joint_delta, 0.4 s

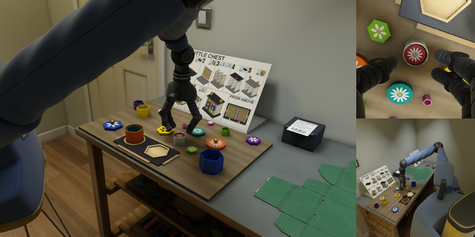R joints 129 22 -117 116 -64 28 49, 646 -26 81, -1 1 -100, -68 73 1, 50, tips 0 -37 177, 15 36 179, -15 35 178. Torso joints 430. Base. Camera 300 -876 545, 33 84 -42, 93 -36 2

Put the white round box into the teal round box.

R506497494497506505500501t500499500i500500500m500500500 B500500500
